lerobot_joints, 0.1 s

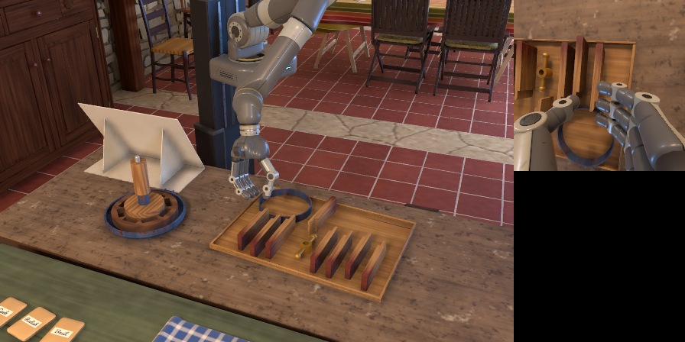R joints -1 59 -51 125 98 45 19, 429 -355 130, 25 -22 -94, -93 -33 -17, 27, tips 0 -46 176, 30 4 174, 0 4 174, -30 4 174. Torso joints 933. Base. Camera 1410 -1296 957, -62 61 -49, 71 71 -2
{"j1.pos": -0.9, "j2.pos": 58.9, "j3.pos": -50.8, "j4.pos": 124.6, "j5.pos": 98.2, "j6.pos": 44.7, "j7.pos": 19.4, "grip.pos": 18, "thumb_x.pos": 0.0, "thumb_y.pos": -46.2, "thumb_z.pos": 175.6, "index_x.pos": 30.3, "index_y.pos": 4.4, "index_z.pos": 174.2, "middle_x.pos": 0.0, "middle_y.pos": 4.2, "middle_z.pos": 173.9, "ring_x.pos": -30.3, "ring_y.pos": 4.0, "ring_z.pos": 173.5, "t1.pos": 932.8, "forward.pos": 0.0, "left.pos": 0.0, "turn_left.pos": 0.0}

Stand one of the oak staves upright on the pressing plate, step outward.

{"j1.pos": -0.7, "j2.pos": 59.8, "j3.pos": -50.4, "j4.pos": 124.2, "j5.pos": 99.2, "j6.pos": 44.9, "j7.pos": 18.8, "grip.pos": 18, "thumb_x.pos": 0.0, "thumb_y.pos": -46.1, "thumb_z.pos": 175.7, "index_x.pos": 30.3, "index_y.pos": 4.9, "index_z.pos": 174.8, "middle_x.pos": 0.0, "middle_y.pos": 4.1, "middle_z.pos": 173.9, "ring_x.pos": -30.3, "ring_y.pos": 4.4, "ring_z.pos": 174.3, "t1.pos": 932.7, "forward.pos": 0.0, "left.pos": 0.0, "turn_left.pos": 0.0}
